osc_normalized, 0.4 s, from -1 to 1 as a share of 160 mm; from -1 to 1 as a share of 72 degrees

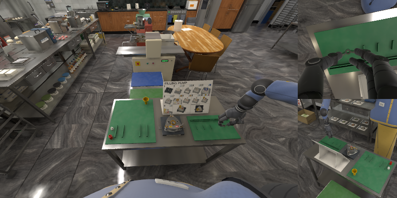R 529 -602 88, 0 0 -100, 23 97 0, 25, tips 0 -26 176, 15 29 178, -15 16 176. Base. Camera 134 -13 808, 68 -2 -73, -3 -100 -1

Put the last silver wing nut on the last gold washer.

[0.011, 0.490, 0.200, 0.004, 0.000, 0.033, 0.87, 0.000, 0.000, 0.000, 0.000, 0.000, 0.000, 0.000, 0.000, 0.000, 0.000, 0.000, 0.000]
